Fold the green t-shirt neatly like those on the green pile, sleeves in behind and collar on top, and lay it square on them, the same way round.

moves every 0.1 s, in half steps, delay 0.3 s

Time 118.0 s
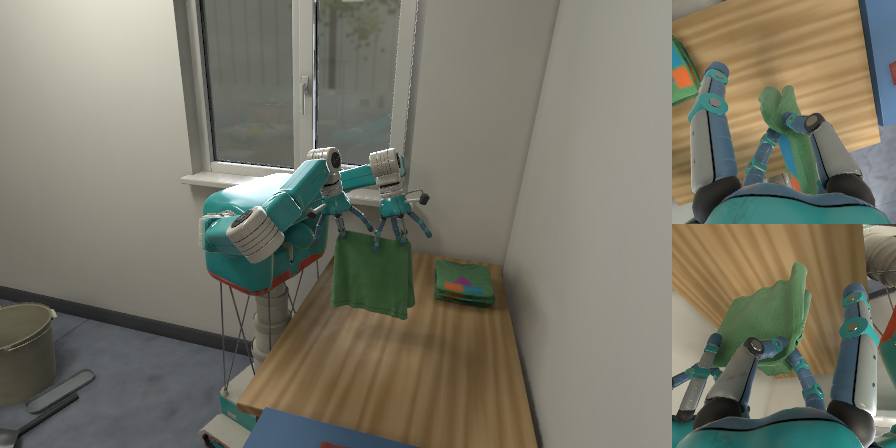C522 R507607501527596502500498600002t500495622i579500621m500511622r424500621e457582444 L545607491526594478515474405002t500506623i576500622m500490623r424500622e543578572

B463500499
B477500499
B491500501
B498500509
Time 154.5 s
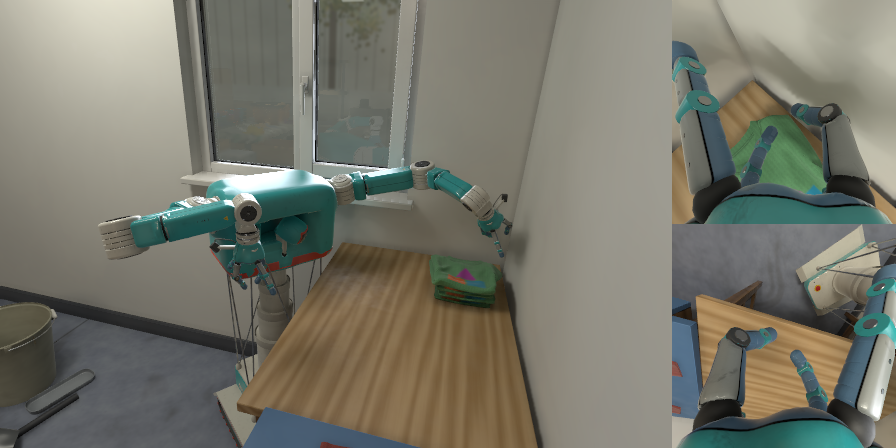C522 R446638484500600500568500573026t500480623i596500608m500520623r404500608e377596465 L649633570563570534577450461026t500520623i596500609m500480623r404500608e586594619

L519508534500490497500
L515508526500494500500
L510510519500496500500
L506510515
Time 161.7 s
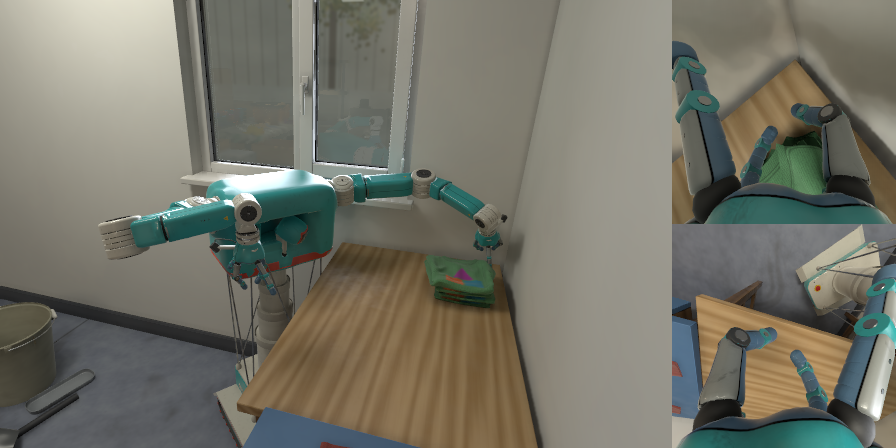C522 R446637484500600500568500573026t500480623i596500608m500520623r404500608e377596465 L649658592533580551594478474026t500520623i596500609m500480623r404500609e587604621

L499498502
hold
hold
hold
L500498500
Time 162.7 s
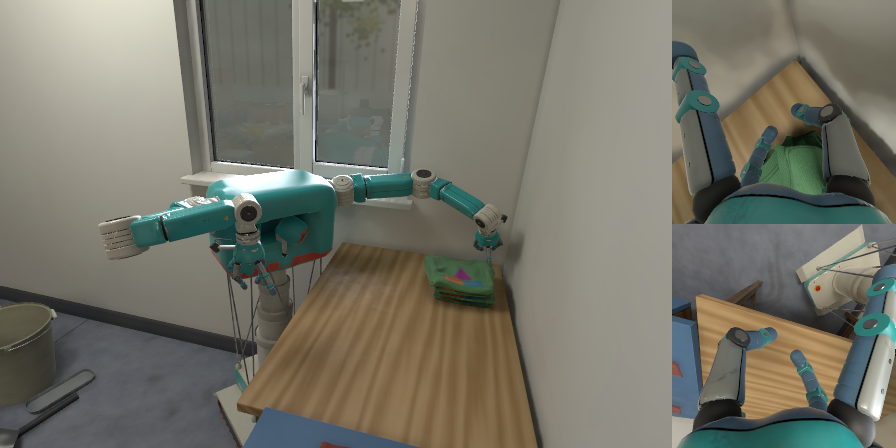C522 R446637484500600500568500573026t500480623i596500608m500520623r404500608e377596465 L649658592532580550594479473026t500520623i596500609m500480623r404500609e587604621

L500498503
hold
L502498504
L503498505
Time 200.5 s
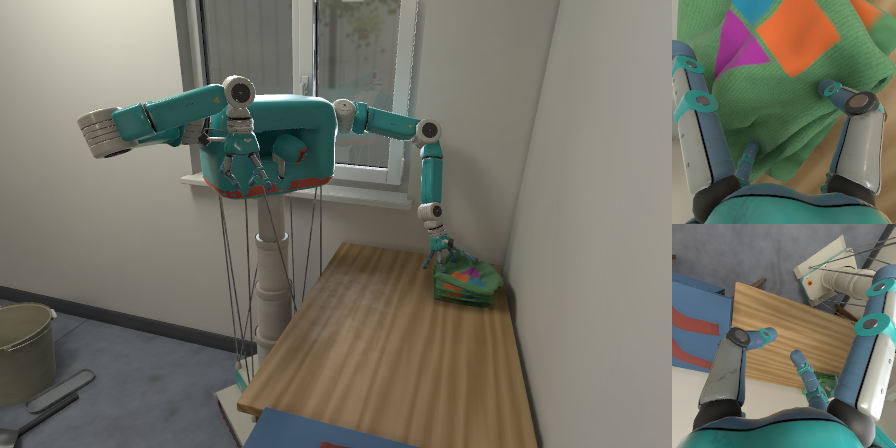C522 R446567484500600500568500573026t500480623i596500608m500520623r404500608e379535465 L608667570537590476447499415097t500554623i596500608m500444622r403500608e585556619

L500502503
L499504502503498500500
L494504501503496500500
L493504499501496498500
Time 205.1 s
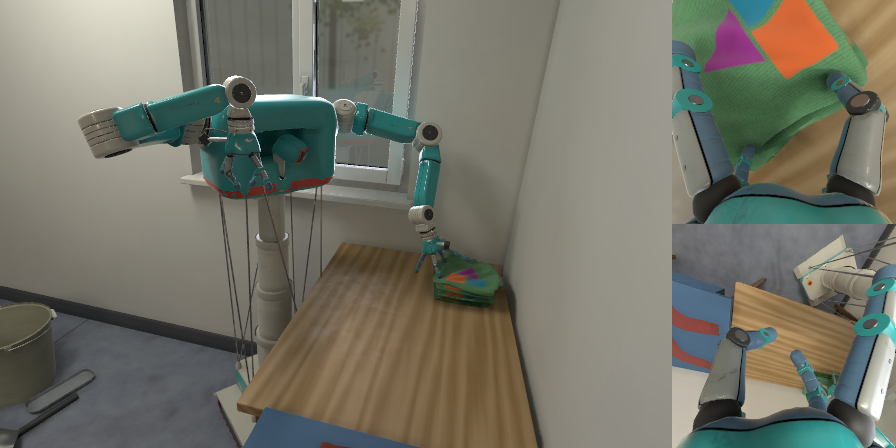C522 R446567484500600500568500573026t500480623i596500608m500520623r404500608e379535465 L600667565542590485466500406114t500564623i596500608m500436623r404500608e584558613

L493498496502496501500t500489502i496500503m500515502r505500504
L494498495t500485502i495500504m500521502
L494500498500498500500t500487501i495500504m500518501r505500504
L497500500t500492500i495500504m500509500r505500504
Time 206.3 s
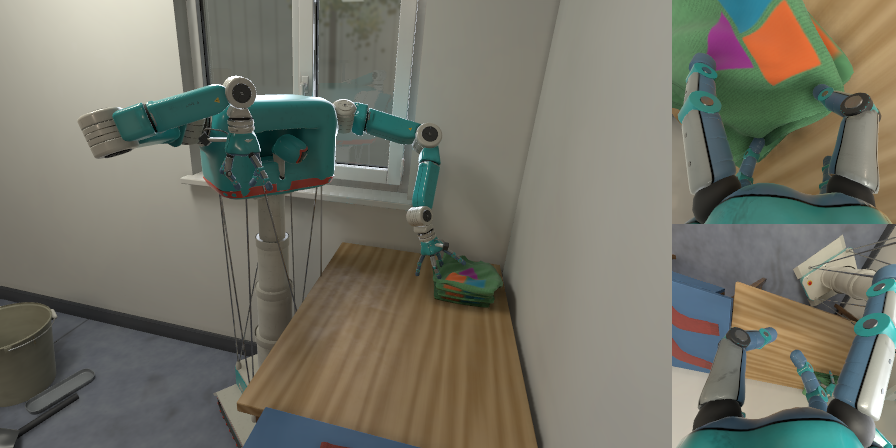C522 R446568484500600500568500573026t500480623i596500608m500520623r404500608e379535465 L598667563541590486469500405077t500547623i584500617m500457624r416500617e584559612

Li505500496r495500495
Lt500497500i506500495
Li506500495r495500496
Lm500499500r495500496
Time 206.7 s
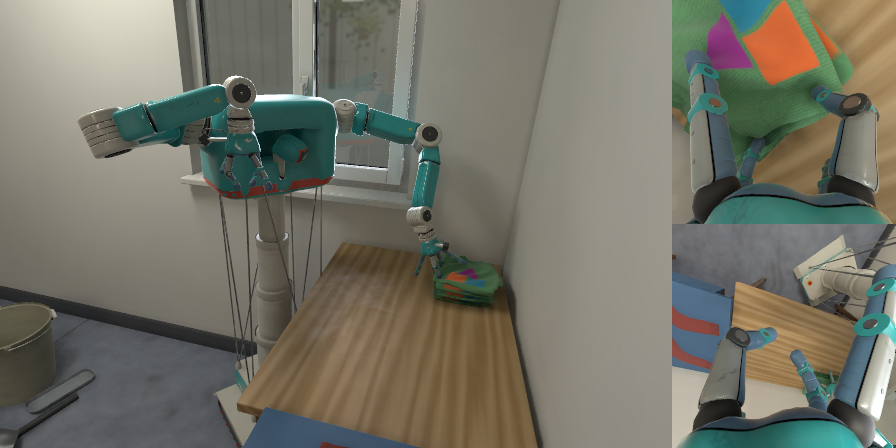C522 R446568484500600500568500573026t500480623i596500608m500520623r404500608e379535465 L598667563541590486469500405075t500546623i588500615m500457623r411500615e584559612

Lt500502501m500495501r495500496
L500498503t500514502m500484502
Lt500521501m500474501r497500498
Lt500521500
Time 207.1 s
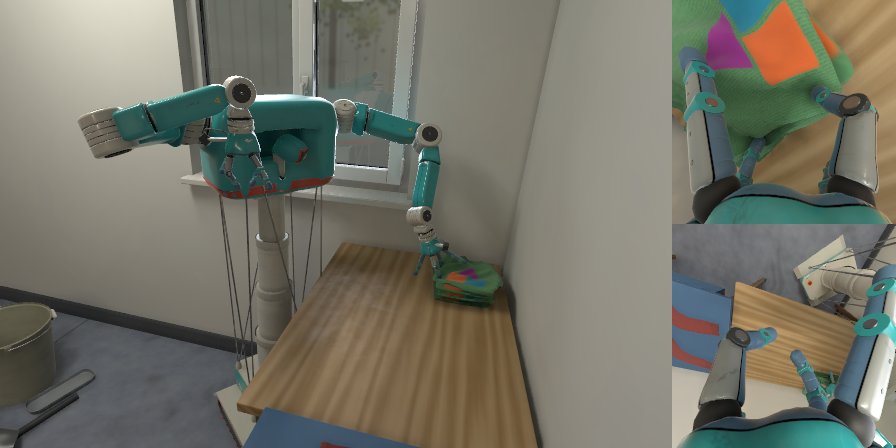C522 R446568484500600500568500573026t500480623i596500608m500520623r404500608e379535465 L598667563541590486469500405075t500546623i591500613m500457623r407500612e584559612

Lt500517497m500484498
Lt500514496i503500497m500491498r498500498
Lt500510496m500495499
Lt500501499m500498499
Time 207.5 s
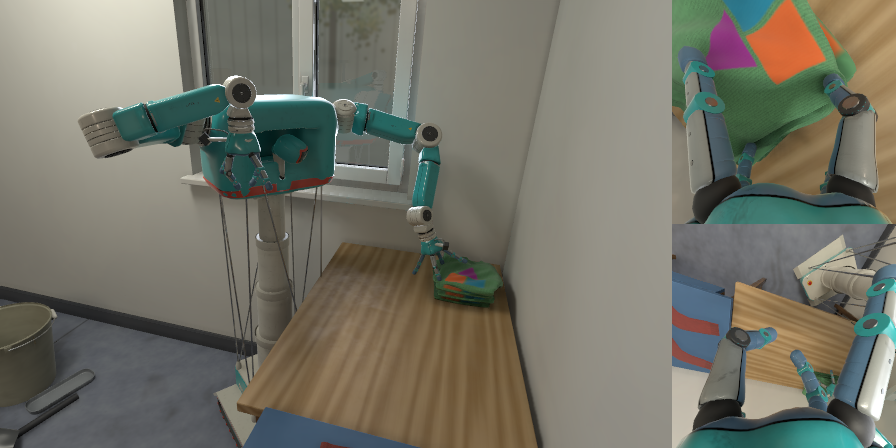C522 R446567484500600500568500573026t500480623i596500608m500520623r404500608e379535465 L598667564542590486469500405116t500564625i591500613m500435625r405500610e584559612

Lt500496501
Lt500495502
L500496500
L500494500
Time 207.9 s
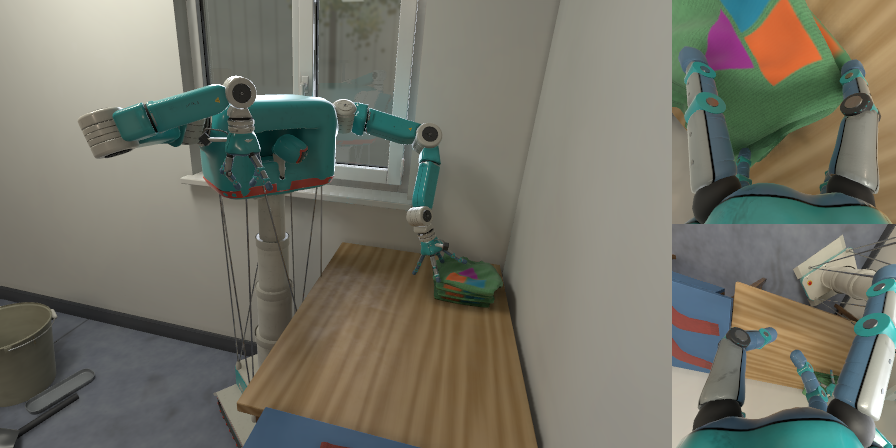C522 R446567484500600500568500573026t500480623i596500608m500520623r404500608e379535465 L598667564542590487469500405126t500575622i591500613m500427623r405500610e584559612

L499490502
L499488502
L499484502
L499478502
L500468500
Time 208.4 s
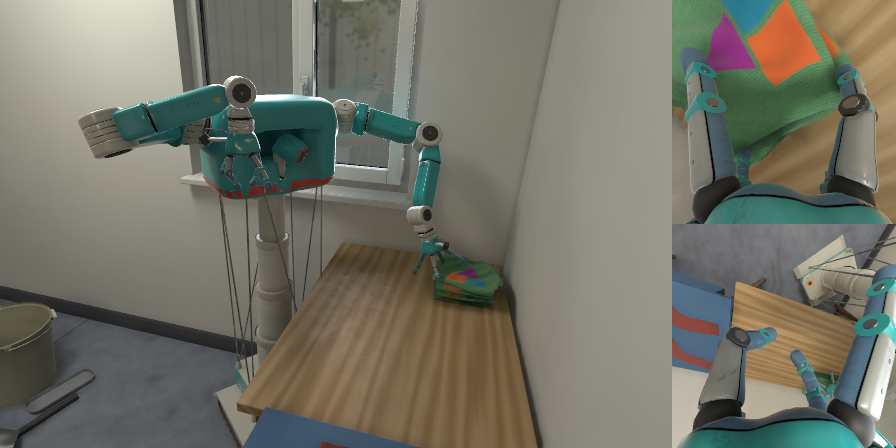C522 R446568484500600500568500573026t500480623i596500608m500520623r404500608e379535465 L598666563542590486469500405126t500573623i591500613m500427623r405500610e584558612

L500460500
L503458500499496502500
L509458502499492504500
L516458500498486509500e505462504
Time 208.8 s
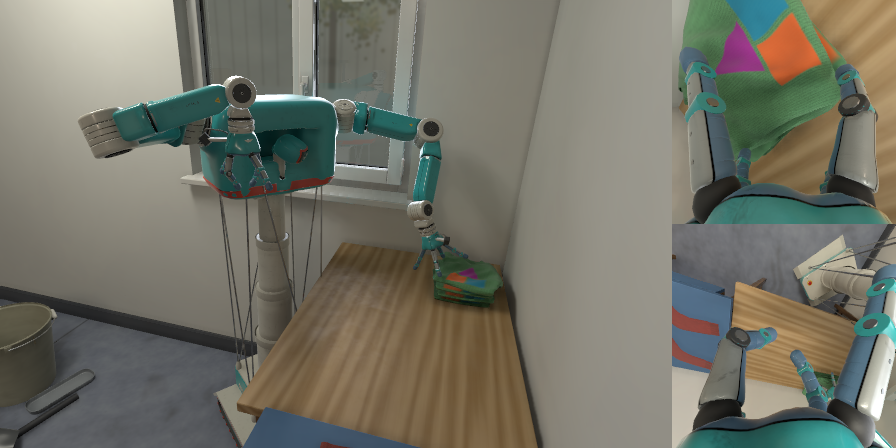C522 R446568484500600500568500573026t500480623i596500608m500520623r404500608e379535465 L598660563542590486469500405126t500573623i591500613m500427623r405500610e585555613

L523460501497480513500e503464503
L526464500497476516500
L527468502496474517500
L524474502496474515500
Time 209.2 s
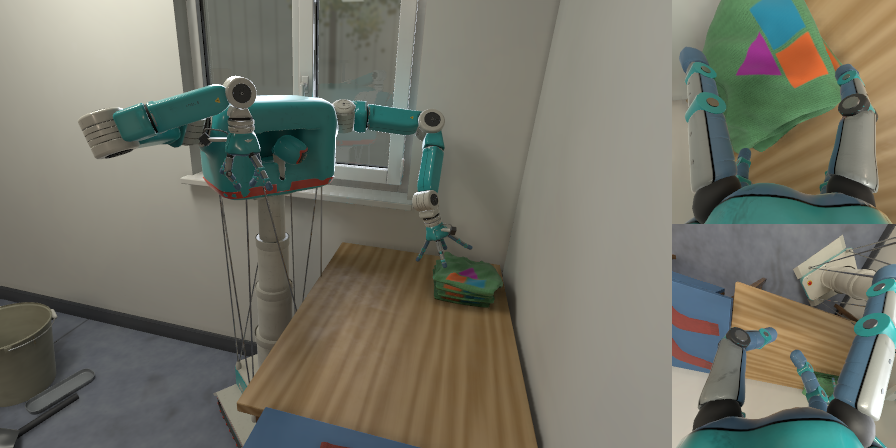C522 R446568484500600500568500573026t500480623i596500608m500520623r404500608e380536465 L600652563538592488477497403126t500573623i591500613m500427623r405500610e586548615

L521478499497478513500
L517482501498482512500
L514484501498486509500
L509488502498490506500
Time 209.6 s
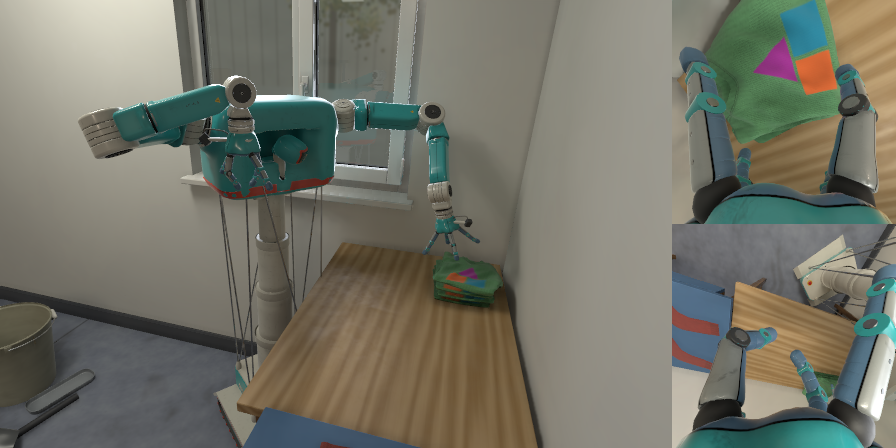C522 R446567484500600500568500573026t500480623i596500608m500520623r404500608e380535465 L606646563529595492496493400126t500573623i591500613m500427623r405500610e586542617

L504494501
hold
hold
Li505500496r496500496
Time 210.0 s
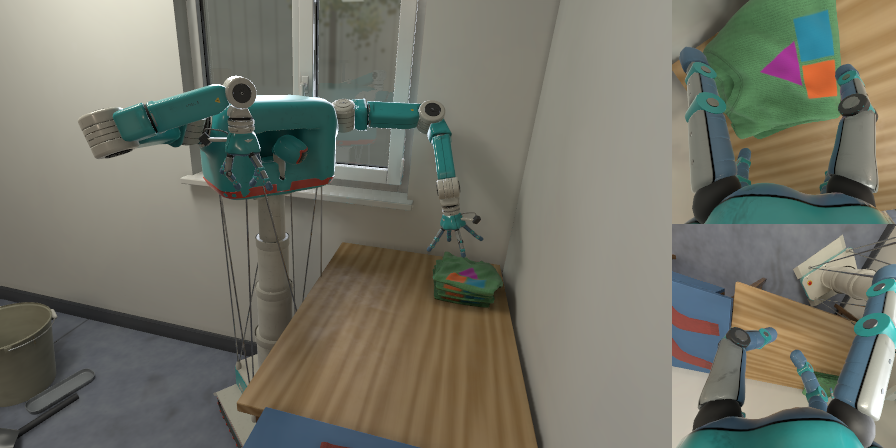C522 R446568484500600500568500573026t500480623i596500608m500520623r404500608e379535465 L609643564523597493506492401126t500573623i591500613m500427623r405500610e586541618

Li498500502r504500504
Li492500506r512500509
Li490500507
Li491500506
hold
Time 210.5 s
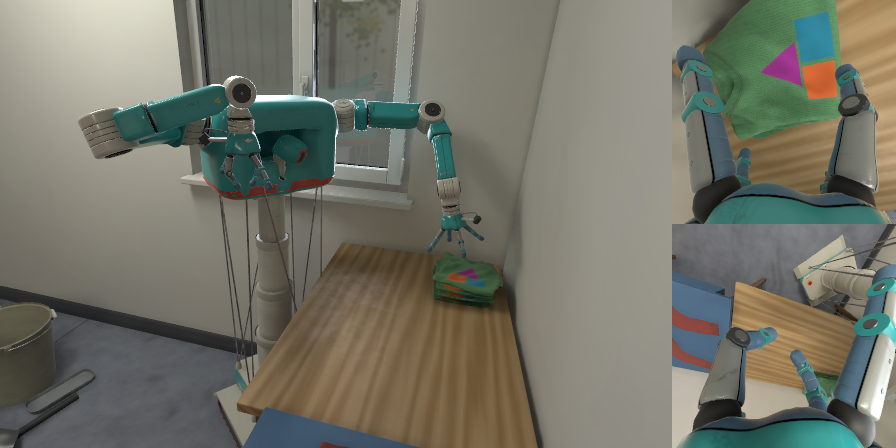C522 R446568484500600500568500573026t500480623i596500608m500520623r404500608e379535465 L609644563523597493506492401126t500573623i592500612m500427623r405500610e586541618

Li495500503
hold
hold
L506500499500498503500i499500500
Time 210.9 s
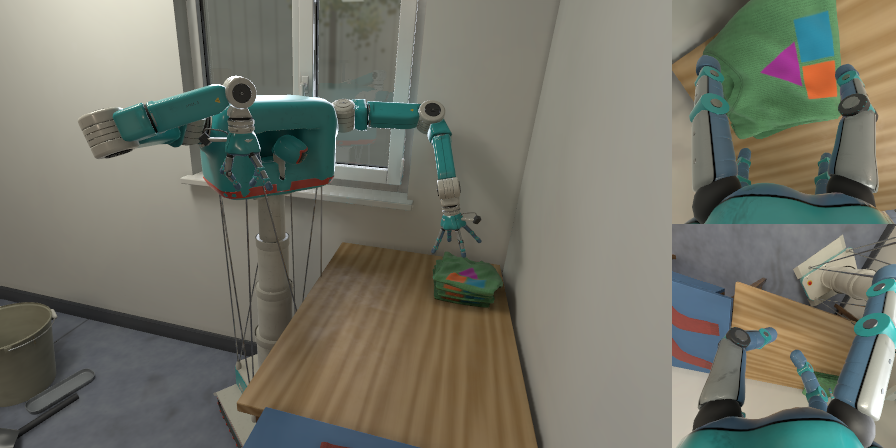C522 R446568484500600500568500573026t500480623i596500608m500520623r404500608e380535465 L609644563523597493506492401126t500573623i582500619m500427623r419500620e586541618

L511504499501496506500
L517510498502494507500i499500500
L521514497501492508500i497500501
L525518495501490511500i495500502
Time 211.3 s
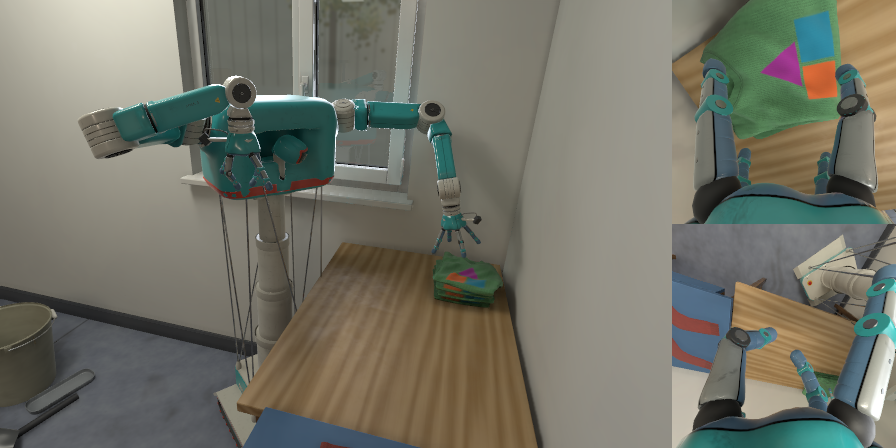C522 R446567484500600500568500573026t500480623i596500608m500520623r404500608e380535465 L609644563523597494506492401126t500573623i578500621m500427623r420500620e586541618

L529520496501490511500
L531524494503490513500
L528528495503490513500
L522532495502490510500
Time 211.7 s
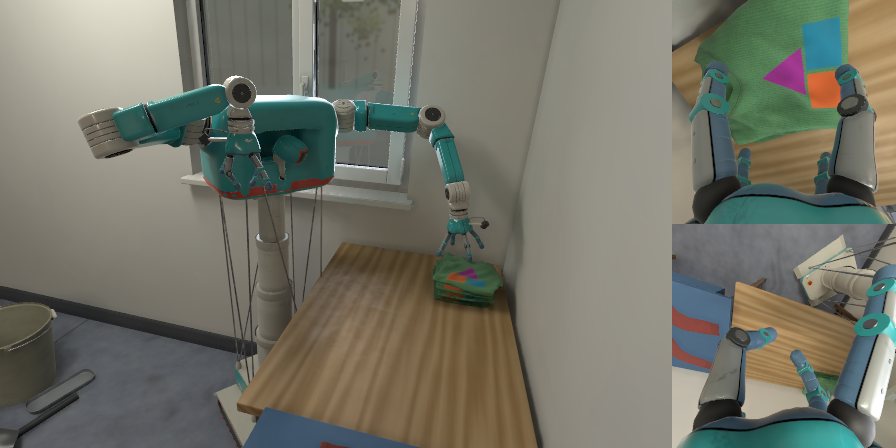C522 R446568484500600500568500573026t500480623i596500608m500520623r404500608e379535465 L614647562516599496513494401126t500572623i576500622m500427623r420500620e586545615

L517534498502492510500
L511534499501494508500
L507532498501496506500
L504528498502496504500
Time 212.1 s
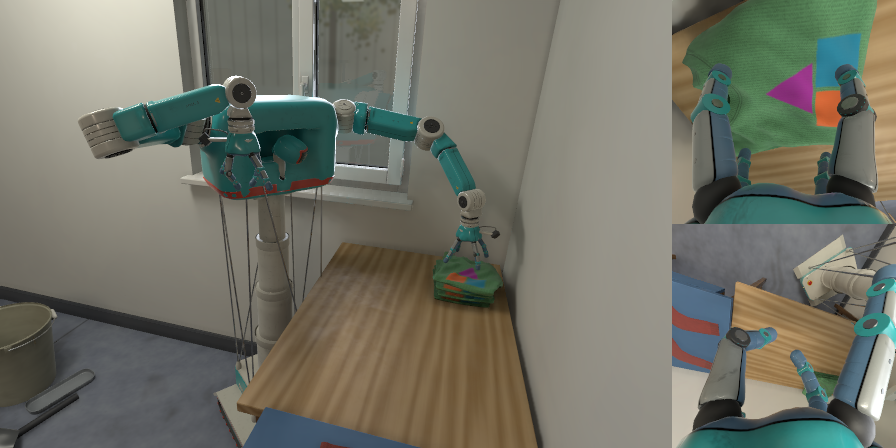C522 R446568484500600500568500573026t500480623i596500608m500520623r404500608e379535465 L620654561507600498521497402126t500572623i573500623m500427623r420500620e584555609

L503524500
L502520501502498501500
L502516501
L500514503
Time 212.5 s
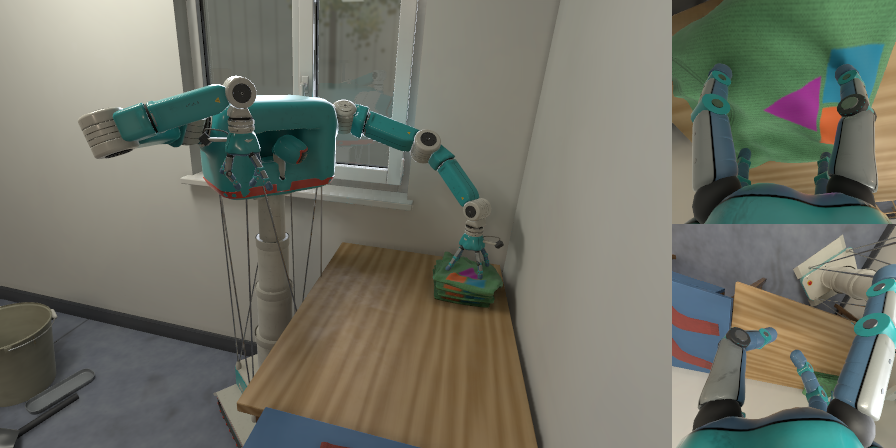C522 R446568484500600500568500573026t500480623i596500608m500520623r404500608e379535465 L622662560501600500525499403126t500572623i573500623m500427623r420500620e581565603

L499510502
L499504502
hold
hold
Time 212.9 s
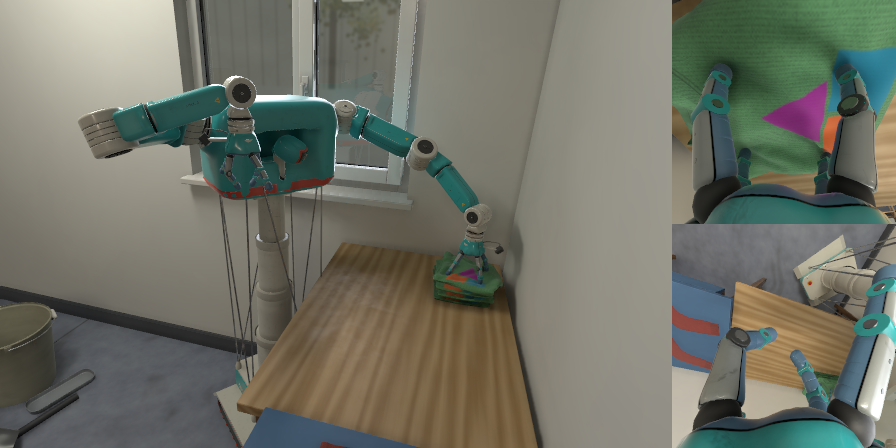C522 R446568484500600500568500573026t500480623i596500608m500520623r404500608e379535465 L622666560500600500526500403126t500573623i573500623m500427623r420500620e578571600

hold
L496500502500498500500
L494502501
L494502501502496501500
L492500501502494501500
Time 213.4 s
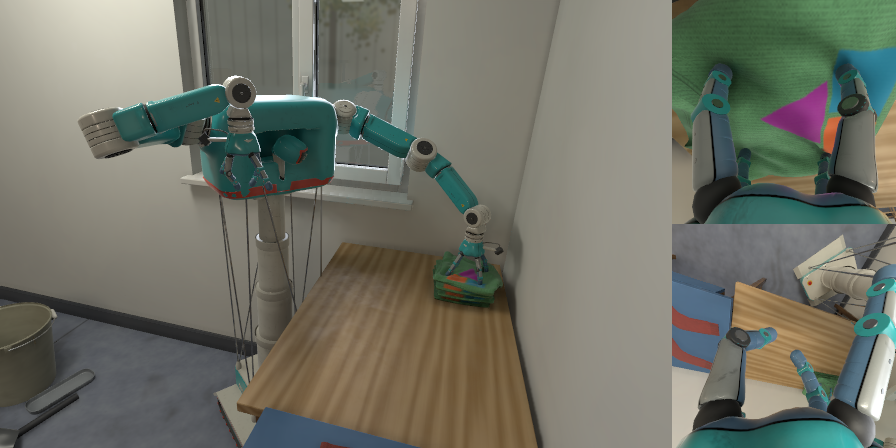C522 R446568484500600500568500573026t500480623i596500608m500520623r404500608e379535465 L622667560500600500526500403126t500573623i573500623m500427623r419500620e578571600

L490500500500494500500
L488502498500494500500
L487500500502494501500
L486500499502494501500
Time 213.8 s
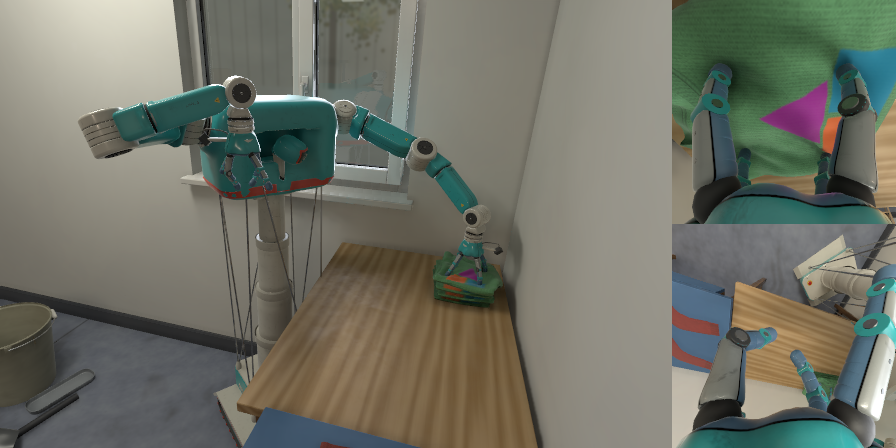C522 R446568484500600500568500573026t500480623i596500608m500520623r404500608e380535465 L621667560500600500529500404126t500573623i573500623m500427623r419500620e578571600

L486502499500494500500
L488500498500494500500
L488500498502494501500
L487502497502494501500
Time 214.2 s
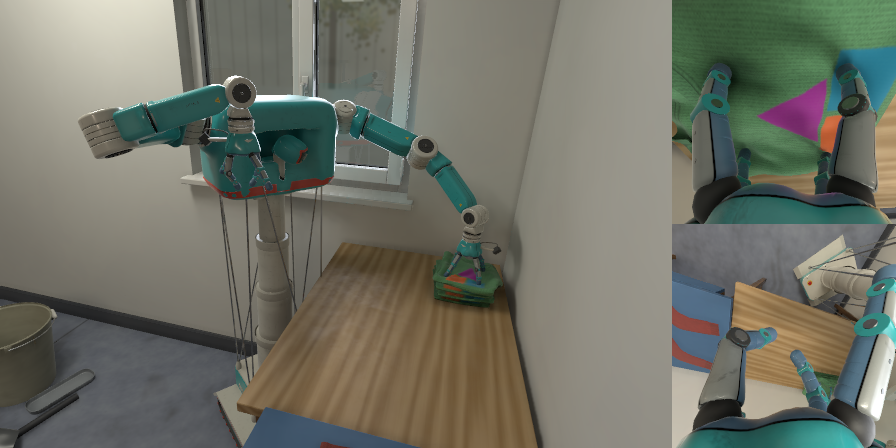C522 R446568484500600500568500573026t500480623i596500608m500520623r404500608e380535465 L619667560500600500533500406126t500573623i574500623m500427623r420500620e579569601

hold
hold
L494500501500500500500
hold
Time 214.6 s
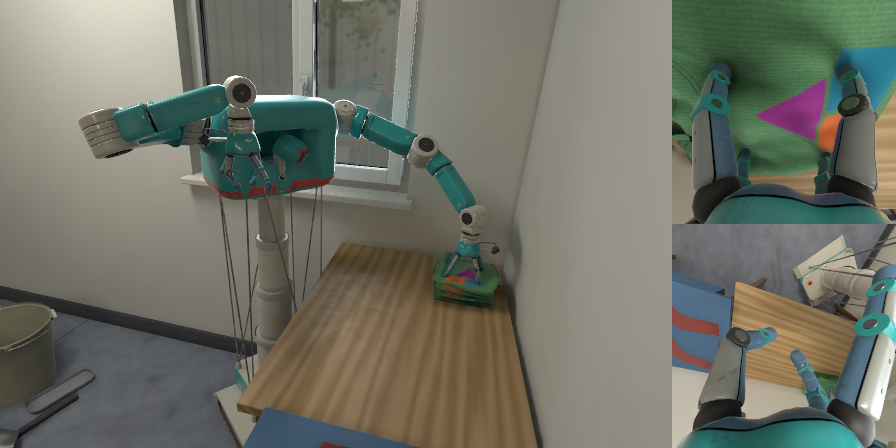C522 R446567484500600500568500573026t500480623i596500608m500520623r404500608e380535465 L618667559500600500537500407126t500573623i574500623m500427623r420500620e579569601

hold
L494502501
hold
hold
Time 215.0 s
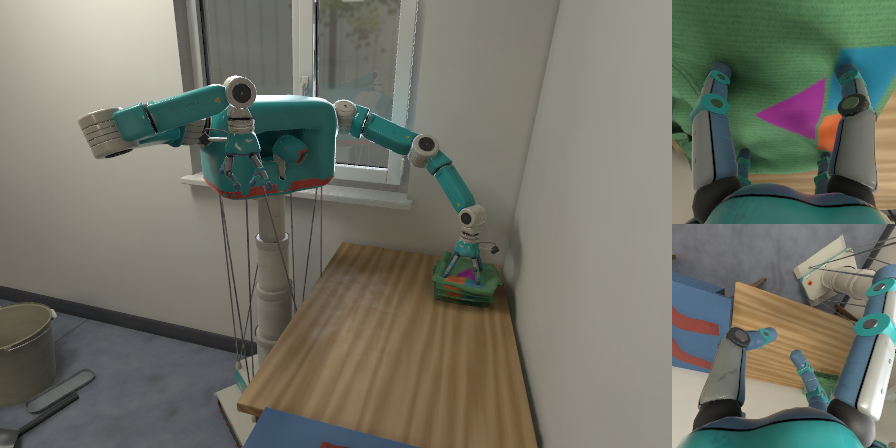C522 R446568484500600500568500573026t500480623i596500608m500520623r404500608e379535465 L618667559500600500538500407126t500573623i574500623m500427623r420500620e579568602

L492502501500498500500
L490502500500496500500
L488502498502494501500
L486502499502494501500
L486502499500494500500
L486502499500494500500
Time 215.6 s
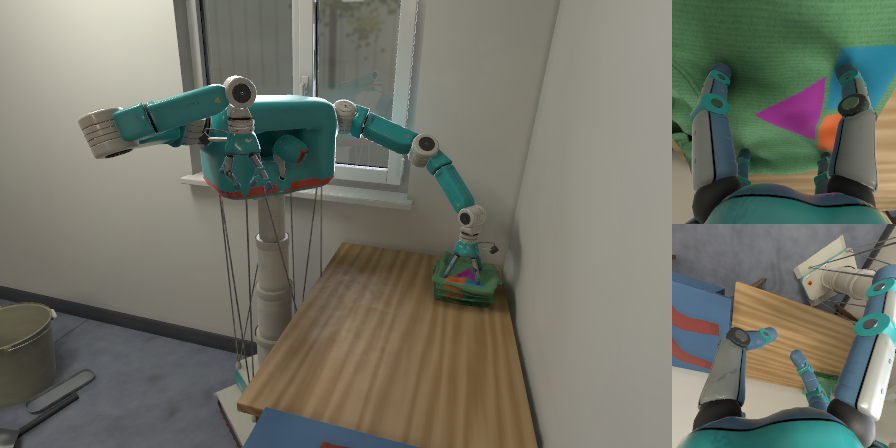C522 R446567484500600500568500573026t500480623i596500608m500520623r404500608e379535465 L617667559501600500540500408126t500573623i574500623m500427623r420500620e580568602

L486502499500494500500
L486502499500494500500
L486502499502492501500
L486502499502492501500
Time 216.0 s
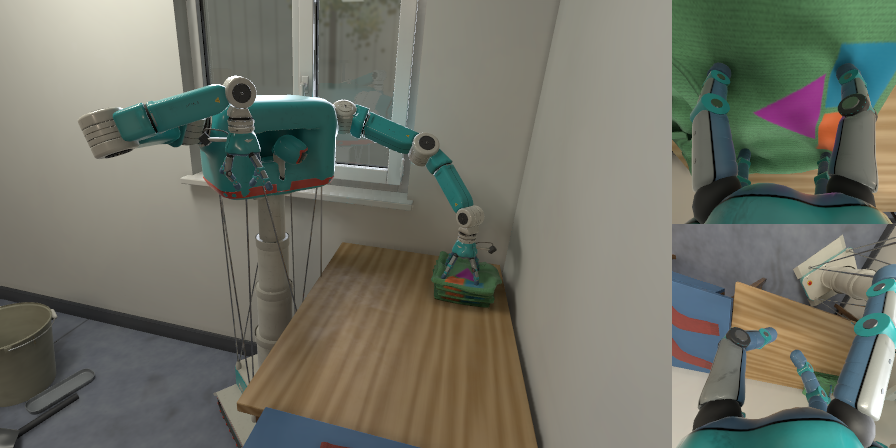C522 R446567484500600500568500573026t500480623i596500608m500520623r404500608e379535465 L615667559501600500544500410126t500573623i574500623m500427623r420500620e580567602

L484502500500494500500
L486502501500494500500
L487502500
L488502498499496502500
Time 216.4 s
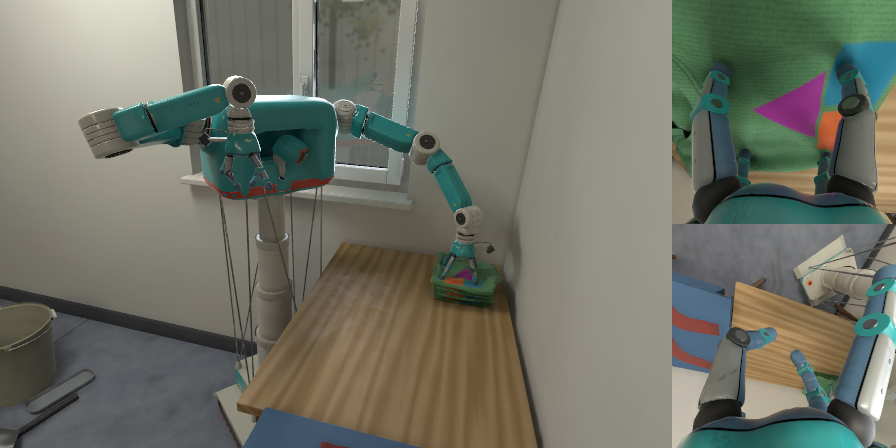C522 R446568484500600500568500573026t500480623i596500608m500520623r404500608e380535465 L613667558500600500548500412126t500573623i574500623m500426622r420500621e580566602

hold
hold
hold
hold
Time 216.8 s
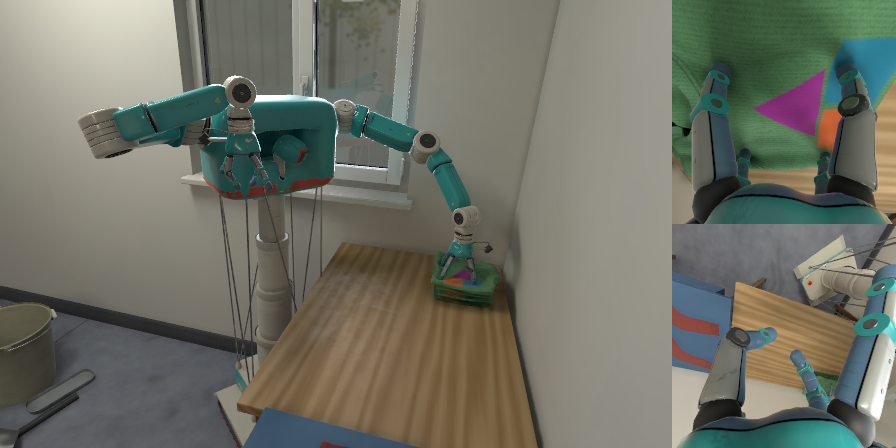C522 R446568484500600500568500573026t500480623i596500608m500520623r404500608e380535465 L612667558500600500551500414126t500573623i574500623m500426622r420500621e581565603

hold
L494500501i515500491r487500491
Li526500482m500501501r480500484
L496496502i526500480r480500483
L499494502i513500489r488500489
L499490502i502500498m500502501r496500497
L502484501i497500503
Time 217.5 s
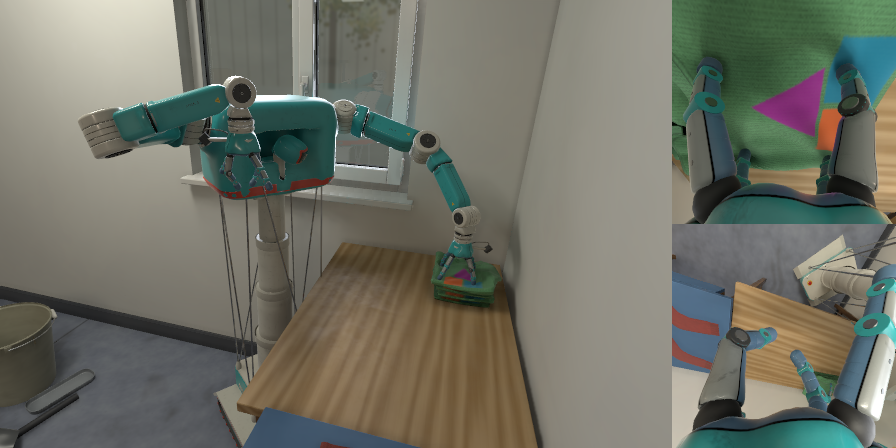C522 R446568484500600500568500573026t500480623i596500608m500520623r404500608e380535465 L612667558500600500551500414126t500573623i586500616m500426623r411500615e581565603

L503476503r501500501
L503470503500496500500m500501500
L503464503500494500500m500499500
L506458505500490500500r501500501
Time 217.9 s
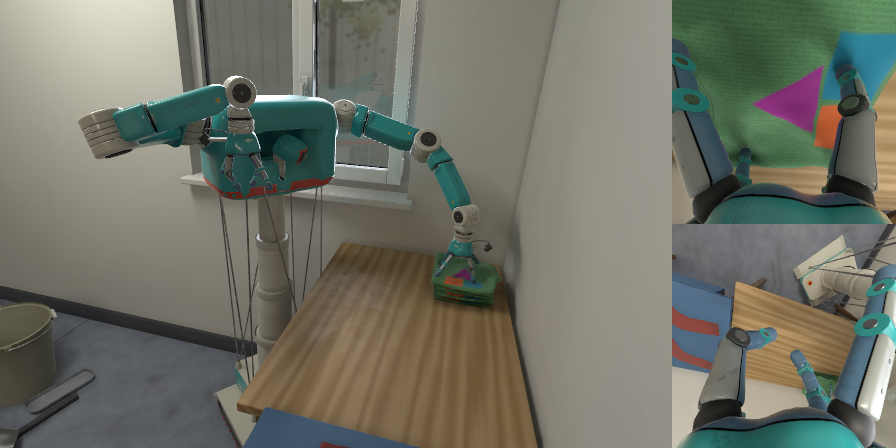C522 R446568484500600500568500573026t500480623i596500608m500520623r404500608e380535465 L612665558500600500551500414126t500573623i598500607m500428623r402500607e581563603

L513464506500484500500
L519474508500480500500e503484500
L527478512500474500500
L534482518500468500500
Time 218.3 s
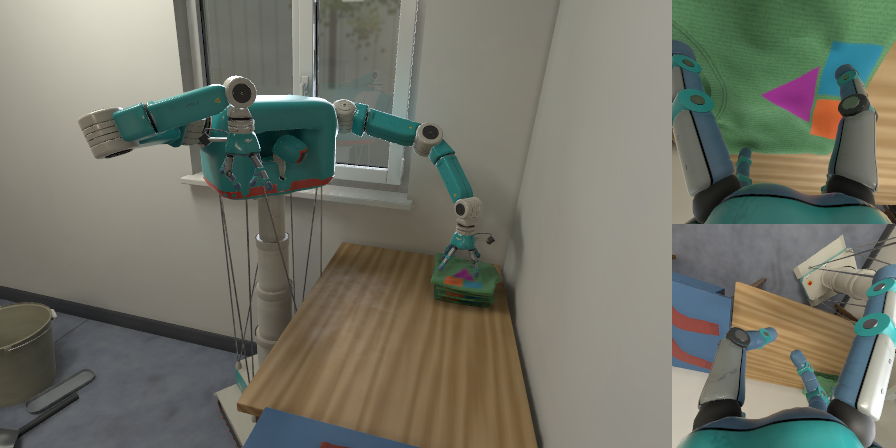C522 R446568484500600500568500573026t500480623i596500608m500520623r404500608e380535465 L613658558500600500555500416126t500572623i596500608m500427623r403500608e583558606

L536488519500468500500
L536490519498468499500
L531492515500472500500
L528492513501476498500
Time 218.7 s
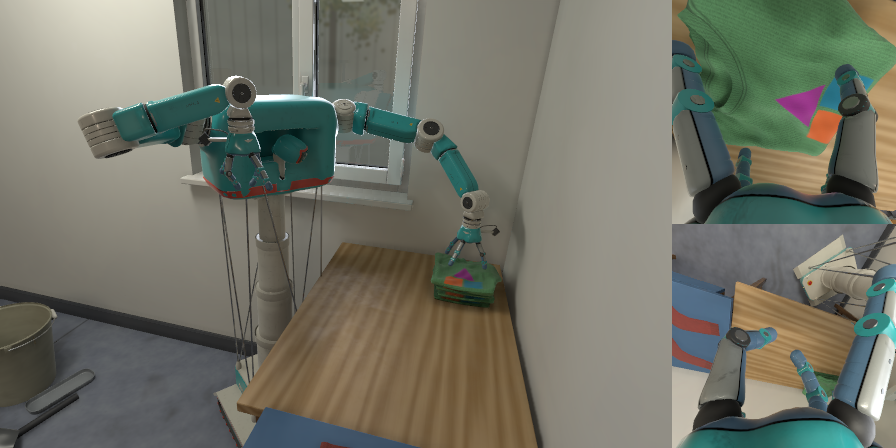C522 R446568484500600500568500573026t500480623i596500608m500520623r404500608e379535465 L620653561500600500572500431126t500572623i596500608m500427624r403500608e584556607

L522496511501478498500
L518498510500482500500
L509498508
L502496504
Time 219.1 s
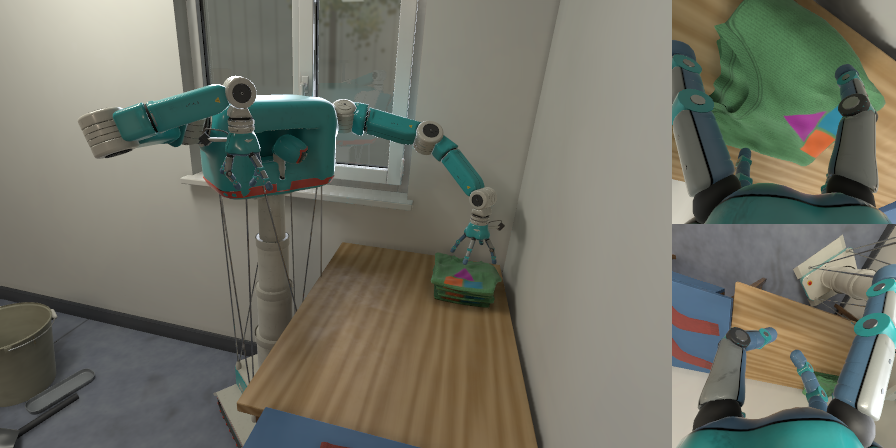C522 R446568484500600500568500573026t500480623i596500608m500520623r404500608e379535465 L626652564500600500584500446126t500572623i596500608m500427624r403500608e583557606

hold
hold
hold
R499500502
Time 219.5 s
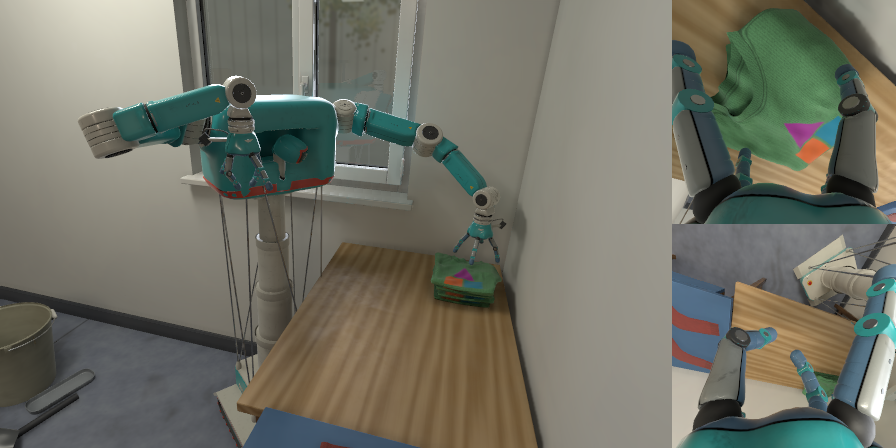C522 R446568484500600500568500573026t500480623i596500608m500520623r404500608e379535465 L629652566500600500588500453126t500572623i596500608m500427624r403500608e583559605

R499504502e501514498 Le503500503
R499510502e501522498
R499516502e501526498 L499496502e505502507
R499520502e500528500 Le505502509
R497526503e501532498 Le507504511
